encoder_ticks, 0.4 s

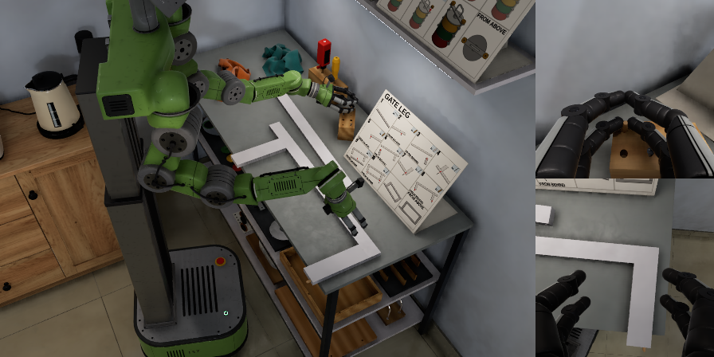R joints 14 -25 82 51 49 -111 90, 548 -250 160, 34 15 -93, 42 -91 0, 90, tips 19 -53 146, 18 53 147, -18 53 147, -18 -53 147. L joints 28 12 34 31 91 -49 12, 727 349 101, 91 -26 -31, -28 -96 0, 0, tips 19 5 146, 18 -7 146, -18 -8 147, -18 11 147. Torso joints 738. Base. Camera 163 -1258 1463, 10 68 -73, 99 -15 -1
2202,1766,2983,2631,2607,788,3071,90,19,-53,146,18,53,147,-18,53,147,-18,-53,147,2362,2185,2430,2396,3081,1492,2186,0,19,5,146,18,-7,146,-18,-8,147,-18,11,147,738,0,0,2048

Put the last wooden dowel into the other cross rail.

2202,1765,2981,2632,2605,790,3069,90,19,-53,146,18,53,147,-18,53,147,-18,-53,147,2370,2123,2508,2434,3034,1467,2266,0,19,2,145,18,0,143,-18,1,143,-18,2,144,739,0,0,2048
